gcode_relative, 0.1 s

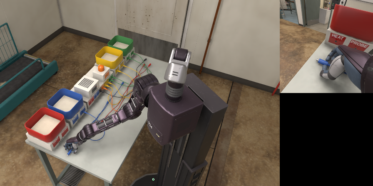R 451 -351 0, 38 28 -88, 60 -80 0, 7, tips 15 24 90, 15 52 91, 5 37 62, -8 33 55, -18 33 50. Base. Camera 511 497 1262, -37 -61 -70, -87 49 4

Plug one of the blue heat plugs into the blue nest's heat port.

G91 G1 X0.0 Y0.0 Z0.0 A0.0 B0.0 C0.0 S3.2
M100 (thumb) 0.1 1.4 0.0
M100 (index) 0.5 -1.5 0.1
